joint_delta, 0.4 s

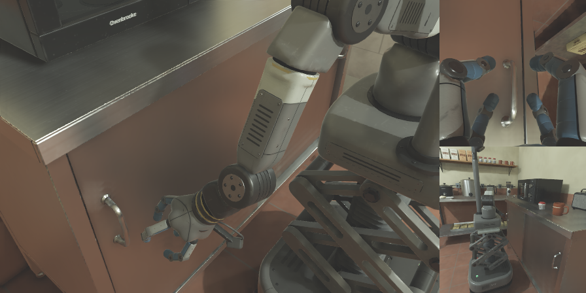R joints -75 64 93 80 -31 -80, 259 446 642, 60 27 -75, 20 86 47, 54, tips 0 -34 123, 33 0 123, 0 33 123, -33 0 123. Torso joints 91. Camera -104 715 1213, 50 -59 -64, -77 -64 -1

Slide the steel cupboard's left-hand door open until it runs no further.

R538540412545523409480t500507498i491500498m500492498r508500498
